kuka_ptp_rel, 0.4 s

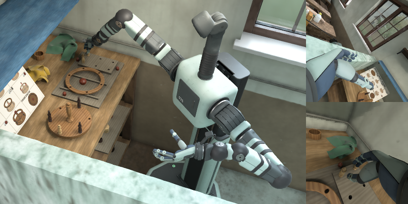R joints 141 46 -59 92 -1 8 54, 254 -748 119, 34 -12 -93, -33 -94 0, 30, tips 12 18 105, 20 60 105, 5 61 105, -8 34 55. L joints 151 103 64 141 36 1 33, 420 215 446, 34 -93 10, -92 -31 25, 81, tips 13 10 103, 18 -89 104, 3 -89 105, -11 -90 102. Torso joints 757. Base. Camera 1026 869 1553, -44 -54 -72, -83 55 9

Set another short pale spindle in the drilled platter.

R: PTP_REL {A1 -0.74, A2 1.33, A3 0.42, A4 -1.14, A5 -0.17, A6 0.24, A7 -0.26}
R: GRIP(29.2)
L: PTP_REL {A1 0.04, A2 0.01, A3 0.08, A4 0.10, A5 0.07, A6 0.03, A7 0.10}
